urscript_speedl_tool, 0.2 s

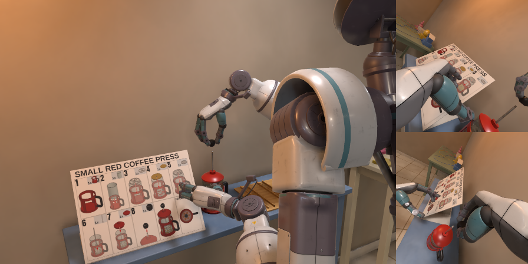R 41 409 1217, -1 100 -1, -99 -1 -17, 18, tips 21 37 153, 34 75 155, 9 77 154. L -10 531 1060, -23 20 95, 97 15 20, 88, tips 25 0 154, 27 -120 155, 5 -95 151. Base. Camera 699, -1 29 96, 100 3 0

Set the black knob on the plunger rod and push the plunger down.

speedl(in_tool([0.000, 0.000, 0.000, 0.00, 0.00, 0.00]), a=5) # right
rq_move(249) # right
set_thumb([0.000, 0.000, 0.000]) # right
set_index([0.000, 0.000, 0.000]) # right
set_middle([0.000, 0.000, 0.000]) # right
speedl(in_tool([0.000, 0.000, 0.000, 0.00, 0.00, 0.00]), a=5) # left
rq_move(3) # left
set_thumb([-0.011, 0.024, -0.005]) # left
set_index([0.006, -0.011, -0.001]) # left
set_middle([0.003, -0.032, -0.002]) # left
set_base([0.000, 0.000, 0.00])
